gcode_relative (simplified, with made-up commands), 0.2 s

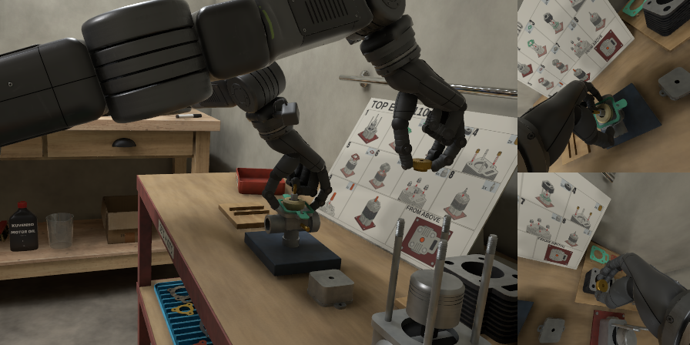R 732 -127 212, 0 0 -100, 100 -8 0, 19, tips 14 29 124, 24 62 125, 6 64 125, -10 43 55, -22 42 51. L 604 40 91, -12 4 -99, -97 -20 11, 39, tips 15 -10 116, 15 -83 117, 6 -44 75, -10 -41 65, -21 -39 59. Base. Camera 390 -718 329, 19 96 -22, 98 -18 6

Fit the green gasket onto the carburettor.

T1 G91 G1 X0.4 Y0.0 Z-0.4 A0.0 B0.0 C0.0 S4.6
T1 M100 (thumb) 1.6 0.4 -0.9
T2 G91 G1 X0.5 Y-0.2 Z15.8 A0.0 B0.0 C0.0 S41.1
T2 M100 (index) -0.4 -1.6 0.4
